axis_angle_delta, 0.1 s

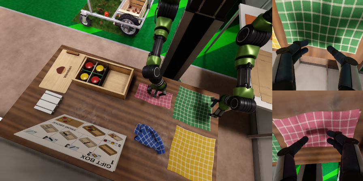R 400 -119 47, 0 0 -100, 0 -100 0, 50, tips 0 -34 145, 12 33 147, -12 33 146. L 379 276 51, 14 0 -99, -99 0 -14, 50, tips 0 35 146, 12 -33 146, -12 -33 147. Base. Camera 777 -179 813, -41 -8 -91, -34 94 7

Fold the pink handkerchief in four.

right position: 0.0 0.1 -1.3; gripper: 5.0; thumb: 0.0 0.0 0.0; index: 0.0 0.0 0.0; middle: 0.0 0.0 0.0
left gripper: 5.1; thumb: 0.0 0.1 0.0; index: 0.0 0.0 0.0; middle: 0.0 0.0 0.0
base: 0.0 0.0 0.0
